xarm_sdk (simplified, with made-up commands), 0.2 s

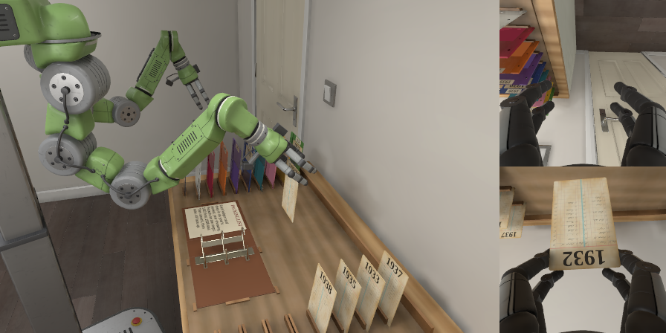R 530 -446 281, 70 -27 -66, 36 93 0, 75, tips 18 -47 147, 18 43 147, -18 39 147, -18 -40 147. L 590 219 288, 39 -15 -91, 35 94 0, 94, tips 18 55 147, 18 -55 147, -18 -55 147, -18 54 147. Base. Camera -48 -1060 719, 50 73 -46, 82 -57 -1
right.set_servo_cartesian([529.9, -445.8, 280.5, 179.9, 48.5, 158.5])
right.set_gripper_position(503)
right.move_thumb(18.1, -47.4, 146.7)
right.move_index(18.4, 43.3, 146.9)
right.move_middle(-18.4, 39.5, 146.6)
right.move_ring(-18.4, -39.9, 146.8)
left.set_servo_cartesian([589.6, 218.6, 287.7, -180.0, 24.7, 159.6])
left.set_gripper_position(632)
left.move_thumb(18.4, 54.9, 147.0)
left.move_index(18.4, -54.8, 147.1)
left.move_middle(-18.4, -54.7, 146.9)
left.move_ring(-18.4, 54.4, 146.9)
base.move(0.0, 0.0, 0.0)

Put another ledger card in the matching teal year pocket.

right.set_servo_cartesian([557.6, -399.3, 292.9, 180.0, 49.6, 158.6])
right.set_gripper_position(406)
right.move_thumb(18.1, -46.1, 146.8)
right.move_index(18.4, 40.4, 146.9)
right.move_middle(-18.4, 39.1, 146.5)
right.move_ring(-18.4, -39.6, 146.8)
left.set_servo_cartesian([589.5, 218.4, 288.0, -180.0, 24.8, 159.6])
left.set_gripper_position(634)
left.move_thumb(18.4, 55.8, 147.0)
left.move_index(18.4, -54.7, 147.0)
left.move_middle(-18.4, -54.6, 146.8)
left.move_ring(-18.4, 54.7, 146.9)
base.move(0.0, -0.1, 0.0)
